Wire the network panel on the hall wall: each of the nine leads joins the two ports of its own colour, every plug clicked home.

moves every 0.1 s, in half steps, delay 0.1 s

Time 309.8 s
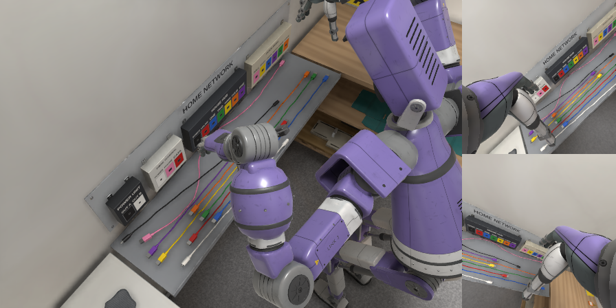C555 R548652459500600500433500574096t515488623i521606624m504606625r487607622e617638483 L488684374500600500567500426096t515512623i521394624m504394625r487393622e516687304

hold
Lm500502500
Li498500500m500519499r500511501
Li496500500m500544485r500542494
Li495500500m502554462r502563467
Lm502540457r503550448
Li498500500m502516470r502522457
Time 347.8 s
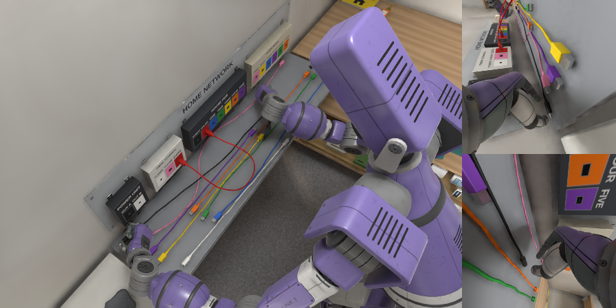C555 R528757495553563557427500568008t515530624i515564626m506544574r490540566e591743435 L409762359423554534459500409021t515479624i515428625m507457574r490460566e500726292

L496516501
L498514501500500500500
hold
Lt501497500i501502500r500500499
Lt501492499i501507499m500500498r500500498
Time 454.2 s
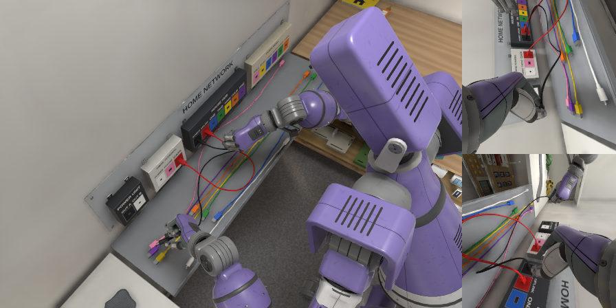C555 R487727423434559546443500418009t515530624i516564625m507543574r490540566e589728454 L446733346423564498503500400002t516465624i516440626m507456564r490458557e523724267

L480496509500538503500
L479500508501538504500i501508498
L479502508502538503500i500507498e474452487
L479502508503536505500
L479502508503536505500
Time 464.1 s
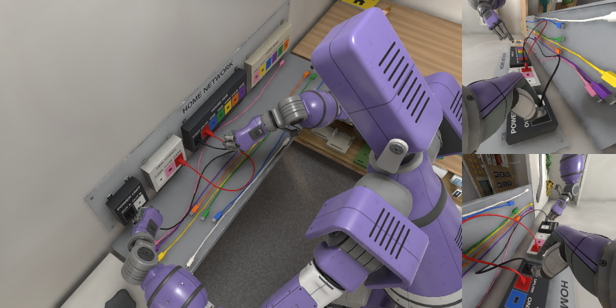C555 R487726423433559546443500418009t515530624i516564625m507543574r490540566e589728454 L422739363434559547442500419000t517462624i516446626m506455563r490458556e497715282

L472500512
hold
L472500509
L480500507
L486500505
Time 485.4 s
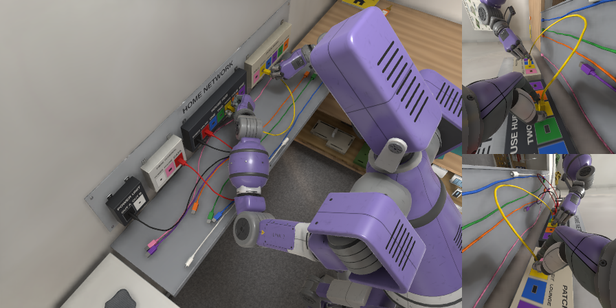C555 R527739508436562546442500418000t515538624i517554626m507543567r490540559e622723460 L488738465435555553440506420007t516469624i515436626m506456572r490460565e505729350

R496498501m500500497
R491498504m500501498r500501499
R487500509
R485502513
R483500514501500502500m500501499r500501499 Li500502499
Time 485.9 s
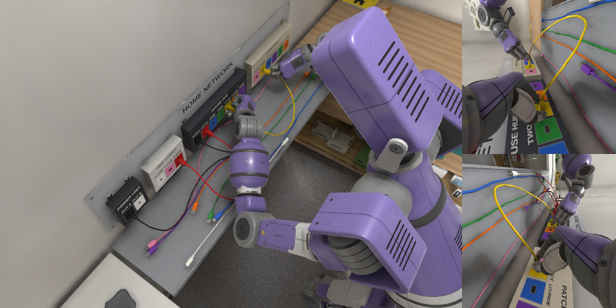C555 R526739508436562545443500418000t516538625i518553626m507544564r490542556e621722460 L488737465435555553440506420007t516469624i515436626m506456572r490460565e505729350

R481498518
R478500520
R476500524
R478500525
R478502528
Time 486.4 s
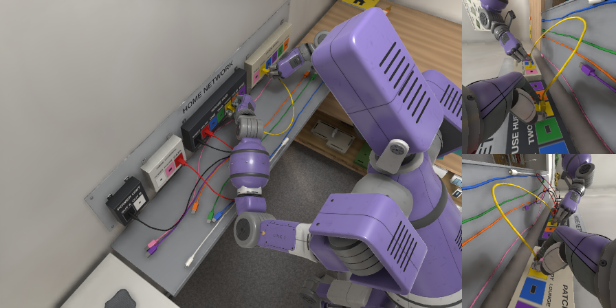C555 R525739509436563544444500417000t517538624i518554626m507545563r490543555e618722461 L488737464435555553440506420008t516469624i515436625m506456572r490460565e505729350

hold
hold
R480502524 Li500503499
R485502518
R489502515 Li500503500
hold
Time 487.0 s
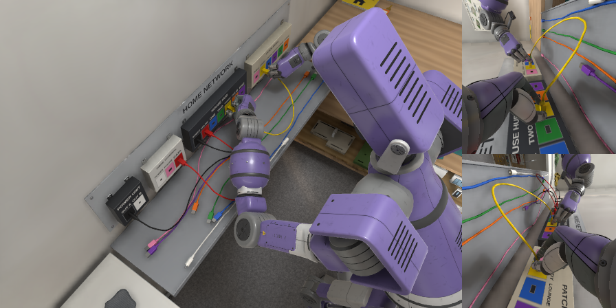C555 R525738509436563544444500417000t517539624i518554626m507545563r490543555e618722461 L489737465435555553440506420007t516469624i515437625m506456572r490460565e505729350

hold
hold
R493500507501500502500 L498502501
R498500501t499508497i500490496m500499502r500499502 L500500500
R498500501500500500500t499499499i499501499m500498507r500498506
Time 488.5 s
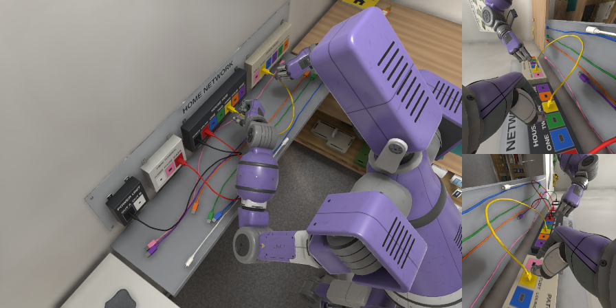C555 R531731500436561547441500419008t515530625i515564625m507544574r490540566e630721458 L495728450433555550444506418008t515470624i515437625m506456574r490460566e505733341

hold
hold
R500500500
R500498493500502500500t500506500i500496500 L496500491499496498500t499496500i500503500
R498494480498508501500 L486498473500490497500
R495492465501514502500t500506500i501496500 L475500454500482497500t500496500i500504500
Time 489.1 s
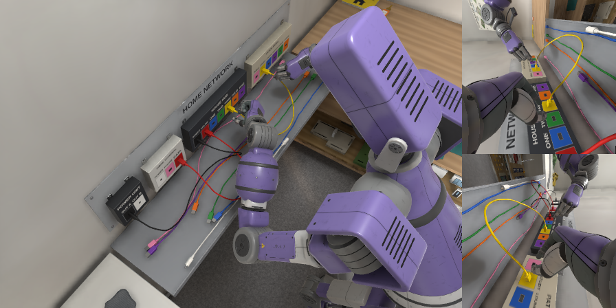C555 R531731500437562547441500420005t515533625i515562625m507544574r490540566e631721458 L494728449432556548445506417006t515468624i516438625m506456574r490460566e505733341

R487494453502522503500i501495500 L466502441499474498500t500496500i500504500
R478498447505530504500t500503499i500497499 L460504435498470497500i500504500
R471502447506534505500t501508497i501493497m500500498r500500498 L458504437499466496500i500502499
R466502451506536508500t500501500i500499500m499500500r500500501 L458504439499464496500t501494498i501506498m500500498r500500498
R464504452505536507500t500504499i500497500r500500499 L458504439498464497500t501500500i500500501m500500501r500500501
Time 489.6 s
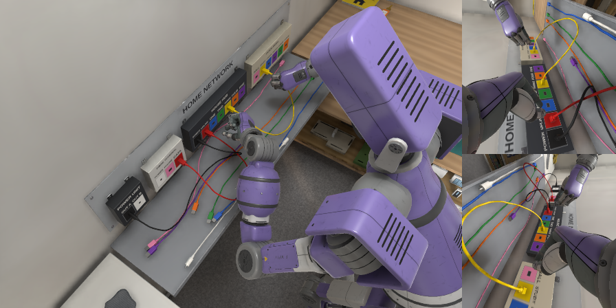C555 R527730488448558563423500436000t516541623i517554624m507544573r490540565e634725453 L484729432424558530468507406000t515463624i516444625m506456574r490460566e507737333

R465504454505538504500t500507498i501493498m500500497r500501498 L457504438498464497500t500497499i500503500m500500499r500500499
R466504455505538504500t501511496i502490496r500500497 L458506439499464498500t500493498i501507498m500500497r500500497
R465502456504538502500t499496501i499502501m500500502r500500502 L458506439499462498500t499502501i500501500m500500501r500500501
R465502456503538500500m500499503 L457504438498462497500t500499500i500503499m500500501r500500501
R465502456503538500500m500500502 L457502438498464497500t500503501i500497501m500500502r500500502
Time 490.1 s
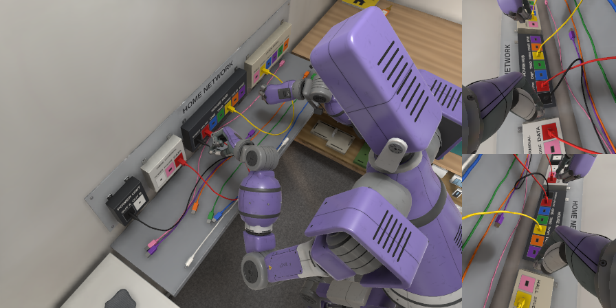C555 R518731476470554579406499466000t515541624i516554625m506543573r490540565e618741441 L473730415420560503501507400000t515461624i516447625m506457573r490460565e510740327

R465504456502538499500i500501500m500500501 L457504438498464497500r500500501
R465504456499538498500 L458506439498464497500
R464502455499538498500e414508453 L455504439498464497500
R462502456497538500500e419496471 L455504439498464497500
R464502459496538501500e424488482 L456504440499464496500
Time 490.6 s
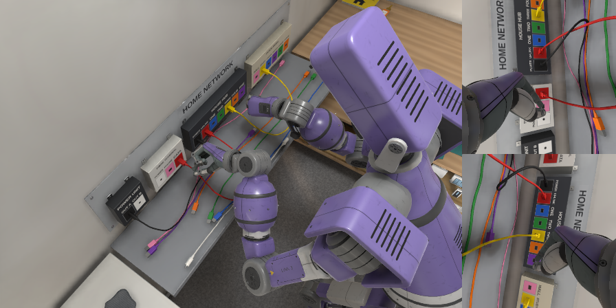C555 R510732464499554584400500499000t515538624i516556625m506543574r490540566e595748425 L461731397426563477533505406000t515462624i517444626m506457574r490460566e511741325

R465504461494538499500e425482484 L455506439499464498500
R467506460493536500500e428478484 L458506439499464498500
R468512461491536501500e434478478 L458510439498464497500
R469522466492536503500e440480474 L456516440498466497500
R476536476492536503500e455480485 L453528440498466497500
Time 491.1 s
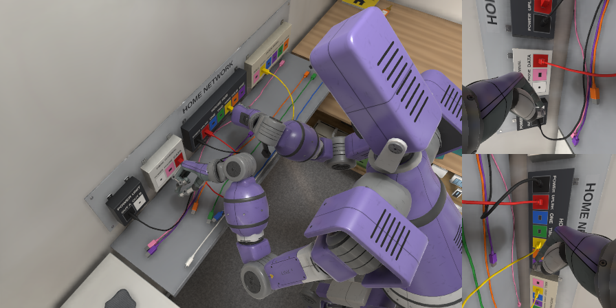C555 R502734454526560576406500533000t515538624i516556625m506543574r490540566e575743420 L450733380439565454562502421000t515462624i517444626m506457574r490460566e510740323

R488550489491534504500e471482503 L453542440499464496500
R499558506491530504500e488490511 L456552440500468497500
R506562515492522503500e503502505 L458564444499476498500
R511558519497514502500e514508500 L463566450499484498500
R511548516498506501500e520510501 L471556459500492500500
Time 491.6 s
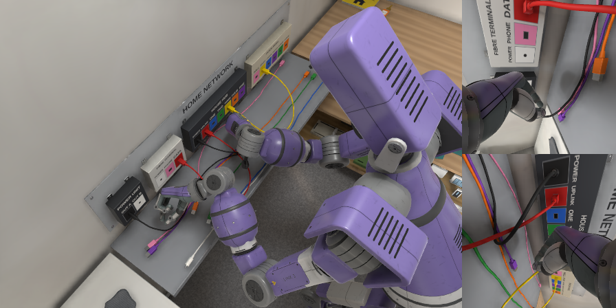C555 R501748453543565562417500556000t515538624i516556625m506543574r490540566e569740419 L439747364456566439581499441000t515462624i517444626m506457574r490460566e511741319

R512538514 L477546467
R510528510 L484534477
R505518507 L490524485500500500500
R501508504 L495510493
hold
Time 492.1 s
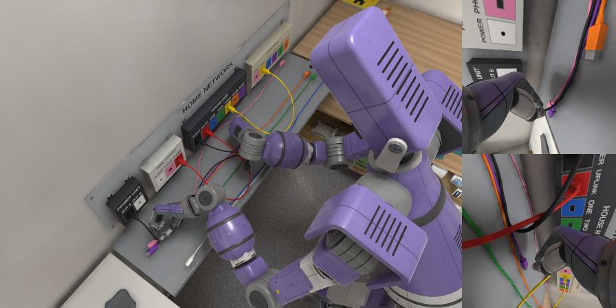C555 R503756456544566561418500558000t515538624i516556625m506543574r490540566e573742419 L434756358457566438582500443000t515462624i517444626m506457574r490460566e513742313

R500500500
Lt500500501
R500504500500502500500t500494500i499506500 L498504497500502500500t500506501i499494500
R502512503500504500500t500492500i499508500 L493512490500504500500t500509500i499492500
R503522508500506500500 L489520484500508500500t500509500
R504528509500508500500 L485526479500512500500t500503500i499497500
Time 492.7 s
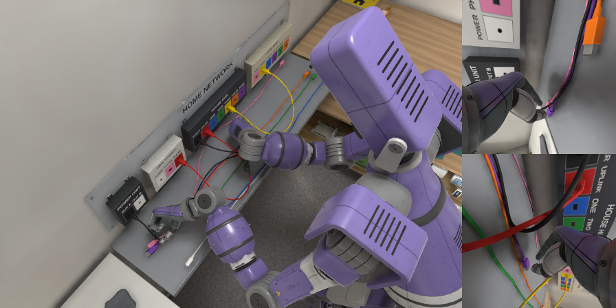C555 R503758456545566561420500559005t515532624i516561625m506543575r490540566e573742419 L433758356456566439581500441006t515469625i516439625m506456574r490460566e513742311

R505528507500508500500 L486528480500512500500
R505524507 L489526484500508500500
R503518505 L492520489
R502514503 L493522490500500500500
R500510503 L496524491i500499500
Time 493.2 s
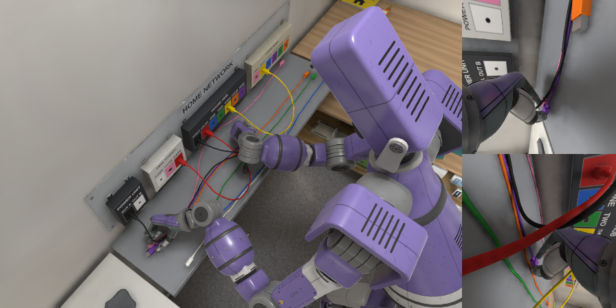C555 R505764458548566559422500563008t515530624i515563625m506543575r490540566e574743418 L430762353451565443576501435008t515470625i515438625m506456574r490460566e514741305

hold
Li500499501
Li500499501
Rt501500500
hold
L504516502t500503499i500496500
L514498517499500498500i500495500
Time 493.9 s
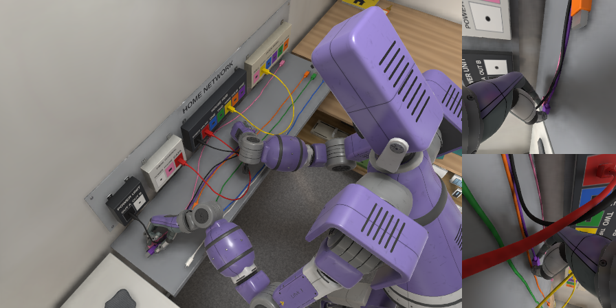C555 R505764458547566559422500563008t515530624i515563625m506543575r490540566e574743418 L430762352449565443576503435009t515470625i515437625m506456574r490460566e515741304

L526480538500502500500t500502500
L537466553
R500500500t502501500 L542462554500508497500i500501500
L538470544501522494500
L531476530503530493500
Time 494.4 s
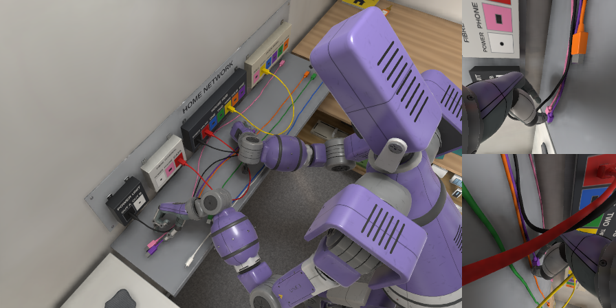C555 R505765458547566559422500563009t514530624i515563625m506543575r490540566e574743418 L437757362448565444575502433014t515473625i515432625m506456574r490460566e515743310

L528478519503534493500
Rt502502500 L530476511504534492500
L530476501503534491500
L530476494501534492500
L529478485503532493500
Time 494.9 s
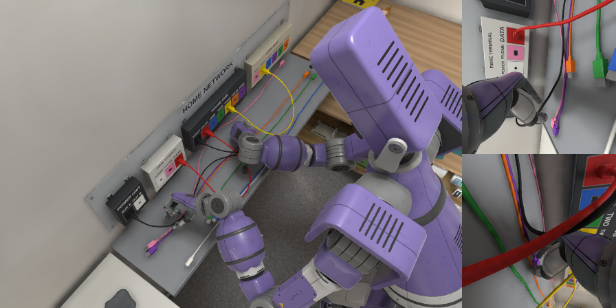C555 R505764458547566559422500563009t515530624i515563625m506543575r490540566e574743418 L445750367439570463552500414013t515473625i515433625m506457574r490460566e515741301

L526480482503530493500
L522482482503524493500
L519484485502518496500
Rt503501500 L516486484502512496500
L514488485500508497500
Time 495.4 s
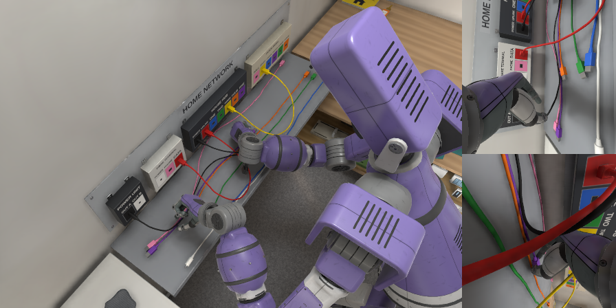C555 R505765458547566559422500563008t515530624i515563625m506543575r490540566e574743418 L451745364435574480529500404013t515473625i515433625m506457574r490460566e514734286

hold
L502498499
hold
hold
L486504488500506500500t500495500i500504500
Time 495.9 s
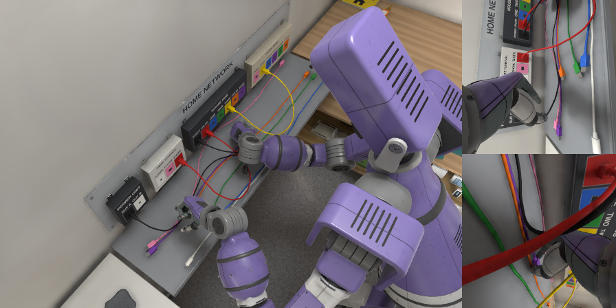C555 R505764458547566559422500563008t515530625i515563625m506543575r490540566e574743418 L453743362435574483526500403013t515473625i515433625m506457574r490460566e514732283

L472508478499514498500t500494500i500505500
L466510472498524497500t500494500i500505500
L471510476499530496500t500494500i500505500
L473508475500536497500t500495500i500505500
L474506477499540496500t500495500i501506500
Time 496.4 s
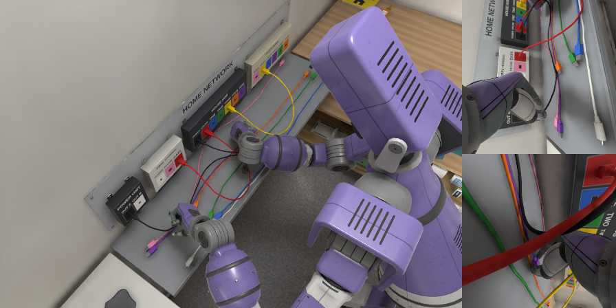C555 R505764458547566559422500563008t515530625i515563625m506543575r490540566e574743418 L447745358435576492510498401003t515466625i515439626m506457574r490460566e512723274

L474506477499540496500t500495500i501506500
L472508478499538496500t500494500i501506500
L471508476499538496500t500497499
L471506476499538496500t500493498i501507498m500500499r500500499
L472508478499540496500t501488496i502512496m500500497r500500497
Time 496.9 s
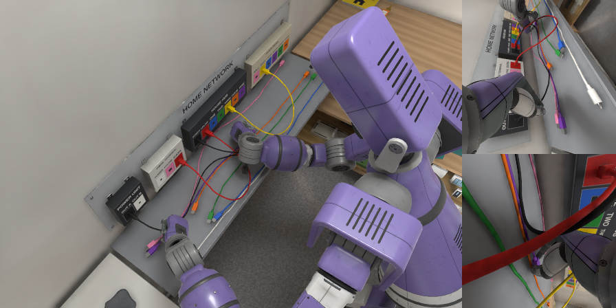C555 R505764458547566559422500563008t515530625i515563625m506543575r490540566e574743418 L440747352439578514475498403000t515459625i516446626m506457574r490460566e506705265

L472508481499542496500i502510496
Rt502502499 L471510486499540496500t501494498i501505498m500500497r500500497
L468512493498540497500t500496498i500504498m500500497r500500497
L470514499498540497500m500500497
Rt502501500 L469516505498540497500r500499498
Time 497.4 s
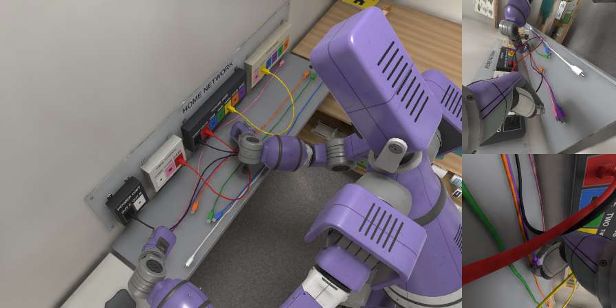C555 R505764458547566559422500563008t515531624i515563625m506543575r490540566e574743418 L433750348450580533443499418000t515458624i517447626m506456570r490460562e500709273

L466520511498540497500i501504499
L464524518498536497500
L460536523498526497500
Rt502500500 L461550525499514498500
L474552518497504500500t501496499
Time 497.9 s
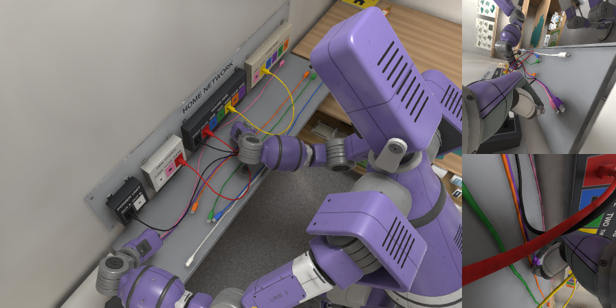C555 R504764458547566559422500563008t515531624i515563625m506543575r490540566e574743418 L424756352466581547419501441000t515458624i517447626m506456568r490459560e487711296

L489548508
L503528493
L517512486
Rt502500501 L527504476
L535504473t501496499
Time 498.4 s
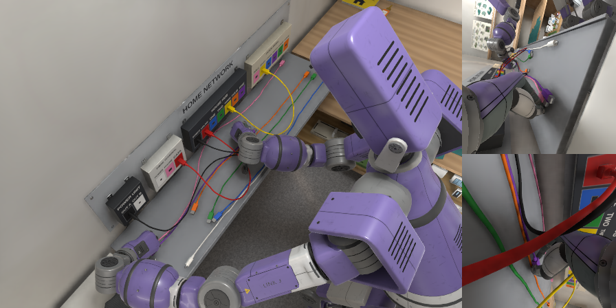C555 R504764458547566559422500563008t515531624i515563625m506543575r490540566e574743418 L423764354467582547418500443000t515458624i517447626m506456568r490459560e485711304

L538504471500496500500i501503499
L539504473500492500500t500497498
L541504471499486498500
L541502474499478498500
L530490484500474500500e540490428
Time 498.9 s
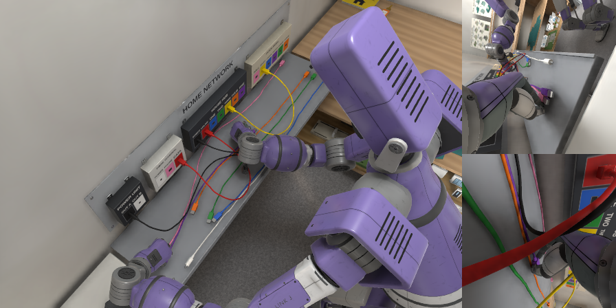C555 R504764458547566559422500563007t515531625i515563625m506543575r490540566e574743418 L432764347464582545421500438000t515459624i517447626m506456568r490459560e495716287

Rt502499500 L520476493500474500500
L513462501502474499500
L512456504502474499500
L513458505500480500500
Rt501499500 L511466505500488500500
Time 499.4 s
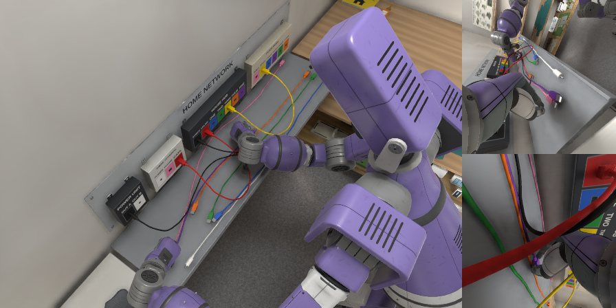C555 R504764458547566559422500563008t515531625i515563625m506543575r490540566e574743418 L437757345455582535438500421000t515459623i517447626m506456568r490459560e502711272

Rt501498500 L505480504
hold
hold
hold
L502502499500492500500t500497499i500502499m500500501r500500501
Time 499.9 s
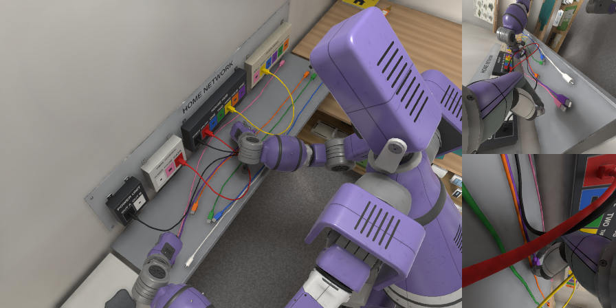C555 R504764458547566559422500563008t515530624i515563625m506543575r490540566e574743418 L438753346453582533443500418000t515459623i517447626m506456568r490459560e503708269

L504502499500484503500t500501500i500499500m500500503r500500503
L506502501498476504500t500505500i499496500m500500505r500501505
L506502501498470504500t500506500i499495500m500500505r500501505
L506502501499466506500t500504500i499497500e509466474
L504502502499466506500t500501501
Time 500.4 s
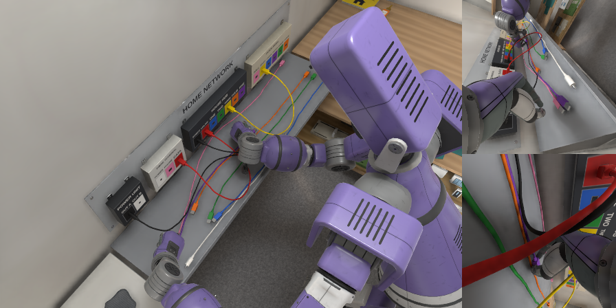C555 R504765458547566559422500563008t515530624i515563625m506543575r490540566e574743418 L439753345445581522460497408000t515463623i516443626m506457573r490460565e506705265

L505502504499464506500
L506502505499464506500
Rt501498501 L508502504499464506500i500501500
L505502504499464506500t500499500
L502502503499462506500
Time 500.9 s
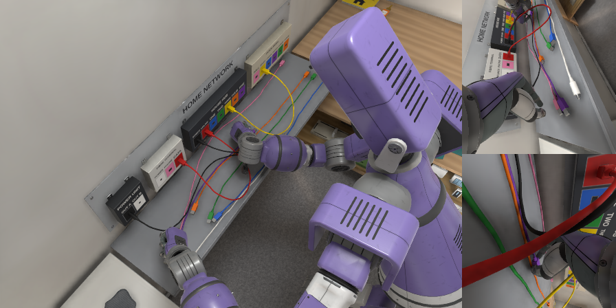C555 R504764458547566559422500563008t515530624i515563625m506543575r490540566e574743418 L440754345437578502491495401000t515464624i516443626m506457574r490460566e507700261

L501502504499462506500i500501500
L500502503497462507500
L501502502497462507500
L502502503497462507500
L502500503497464507500
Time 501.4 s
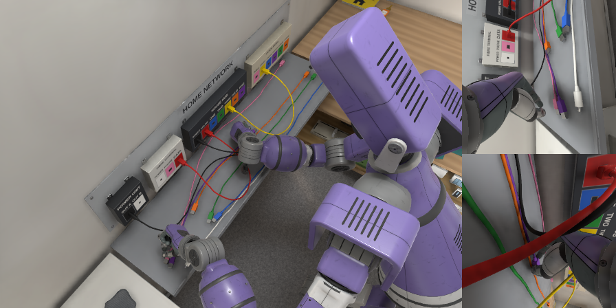C555 R504764458547566559422500563008t515531625i515563625m506543575r490540566e574743418 L441754345437575479526494404000t515463624i516444626m506457574r490460566e513718268

L502502503497464507500
L502502503499462506500
L501502504499462506500
Rt501497500 L501502504497464507500
L500502503497464507500
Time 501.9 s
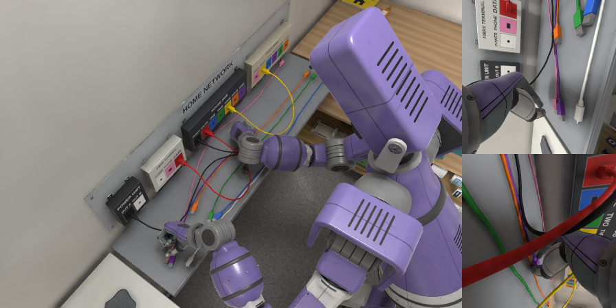C555 R504764458547566559422500563008t515531625i515563625m506543575r490540566e574743418 L441754345444571457557495418000t515463624i516444626m506457574r490460566e516732281

L501502502497464507500
L501502502496464505500
L500502503496464505500
L500500503499464506500
L500502503499466506500
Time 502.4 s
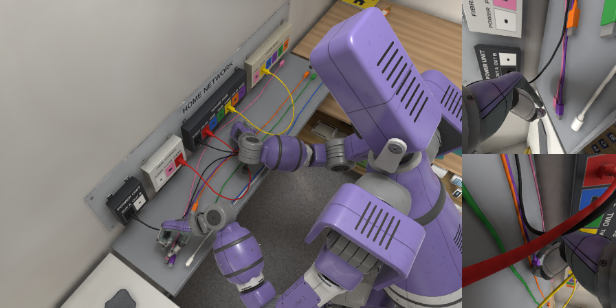C555 R504765458547566559422500563009t515530624i515563625m506543575r490540566e574743418 L442755345458568440581497441000t515463624i516444626m506457574r490460566e516740296

Rt502499501 L501502502498470504500
L504502502498476504500
L509504499500486503500
L515508497
L512508496500498500500
